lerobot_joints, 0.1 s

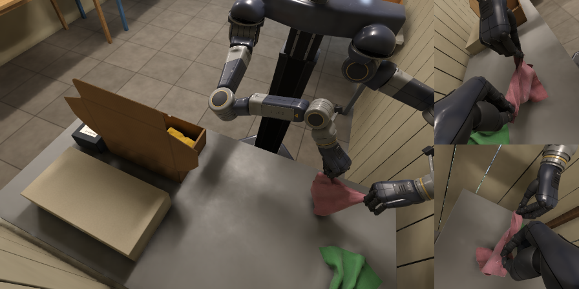R joints -13 71 -67 79 57 -71 13, 396 233 954, 1 0 -100, 33 95 1, 0, tips 11 44 121, 18 53 124, 6 45 62, -10 43 56, -22 42 51. L joints 77 80 -78 78 113 -87 -72, 445 375 953, 0 0 -100, -29 96 0, 0, tips 12 -43 124, 21 -50 125, 5 -51 127, -13 -47 122, -28 -49 109. Torso joints 549. Base. Camera 918 31 1642, -55 -21 -81, -40 91 4
{"right_j1.pos": -12.9, "right_j2.pos": 70.6, "right_j3.pos": -66.6, "right_j4.pos": 79.1, "right_j5.pos": 56.8, "right_j6.pos": -71.2, "right_j7.pos": 12.8, "right_grip.pos": 0, "right_thumb_x.pos": 10.8, "right_thumb_y.pos": 43.9, "right_thumb_z.pos": 121.5, "right_index_x.pos": 17.5, "right_index_y.pos": 53.4, "right_index_z.pos": 124.1, "right_middle_x.pos": 6.4, "right_middle_y.pos": 45.0, "right_middle_z.pos": 62.3, "right_ring_x.pos": -10.0, "right_ring_y.pos": 43.3, "right_ring_z.pos": 55.8, "right_little_x.pos": -21.9, "right_little_y.pos": 41.9, "right_little_z.pos": 50.9, "left_j1.pos": 77.0, "left_j2.pos": 79.5, "left_j3.pos": -78.4, "left_j4.pos": 78.4, "left_j5.pos": 112.5, "left_j6.pos": -87.5, "left_j7.pos": -71.7, "left_grip.pos": 0, "left_thumb_x.pos": 12.1, "left_thumb_y.pos": -43.2, "left_thumb_z.pos": 124.1, "left_index_x.pos": 21.2, "left_index_y.pos": -49.8, "left_index_z.pos": 125.5, "left_middle_x.pos": 4.7, "left_middle_y.pos": -50.8, "left_middle_z.pos": 127.5, "left_ring_x.pos": -12.6, "left_ring_y.pos": -47.2, "left_ring_z.pos": 121.9, "left_little_x.pos": -27.9, "left_little_y.pos": -49.1, "left_little_z.pos": 109.3, "t1.pos": 548.7, "forward.pos": 0.0, "left.pos": 0.0, "turn_left.pos": 0.0}

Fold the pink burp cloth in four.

{"right_j1.pos": -9.5, "right_j2.pos": 72.5, "right_j3.pos": -64.3, "right_j4.pos": 79.0, "right_j5.pos": 62.1, "right_j6.pos": -73.5, "right_j7.pos": 6.2, "right_grip.pos": 0, "right_thumb_x.pos": 19.1, "right_thumb_y.pos": 70.9, "right_thumb_z.pos": 107.3, "right_index_x.pos": 22.4, "right_index_y.pos": 24.8, "right_index_z.pos": 107.4, "right_middle_x.pos": 6.4, "right_middle_y.pos": 45.0, "right_middle_z.pos": 62.8, "right_ring_x.pos": -10.2, "right_ring_y.pos": 43.6, "right_ring_z.pos": 55.6, "right_little_x.pos": -21.5, "right_little_y.pos": 41.8, "right_little_z.pos": 51.1, "left_j1.pos": 73.6, "left_j2.pos": 81.9, "left_j3.pos": -76.9, "left_j4.pos": 77.9, "left_j5.pos": 114.1, "left_j6.pos": -88.6, "left_j7.pos": -70.3, "left_grip.pos": 0, "left_thumb_x.pos": 19.5, "left_thumb_y.pos": -79.0, "left_thumb_z.pos": 103.9, "left_index_x.pos": 18.8, "left_index_y.pos": -28.6, "left_index_z.pos": 115.8, "left_middle_x.pos": 4.9, "left_middle_y.pos": -37.0, "left_middle_z.pos": 119.9, "left_ring_x.pos": -12.6, "left_ring_y.pos": -47.3, "left_ring_z.pos": 121.7, "left_little_x.pos": -27.9, "left_little_y.pos": -49.9, "left_little_z.pos": 109.3, "t1.pos": 548.4, "forward.pos": 0.0, "left.pos": 0.0, "turn_left.pos": 0.0}
